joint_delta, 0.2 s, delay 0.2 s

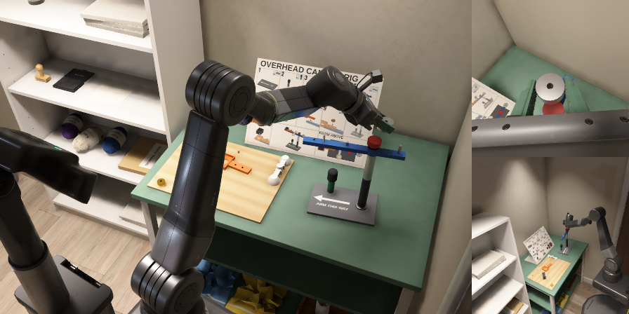R joints 7 34 79 -53 36 -106, 705 -219 329, 54 -54 -65, -70 -71 0, 39. Torso joints 415. Camera -343 -483 1143, 60 43 -67, 56 -83 -3

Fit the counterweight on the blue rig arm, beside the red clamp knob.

R549550441511488474461
